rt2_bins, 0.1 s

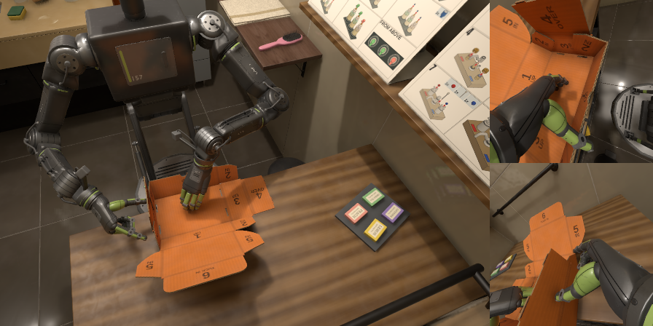R 499 -141 920, 14 89 -42, 98 -19 -7, 67, tips 16 -8 123, 15 105 124, 6 44 74, -10 40 66, -21 39 60. L 401 35 850, -29 11 -95, -65 70 28, 96, tips 22 27 114, 21 -116 117, 4 -121 115, -14 -118 115, -28 -112 97. Base. Camera 963 -26 1734, -55 23 -81, 35 93 3

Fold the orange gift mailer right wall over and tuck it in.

0 134 127 126 133 137 119 80 128 128 128 128 128 128 128 128 128 128 128 128 128 128 128 128 128 128 128 128 128 0 128 128 128 128 128 128 128 128 128 128 128 128 128 128 128 128 128 128
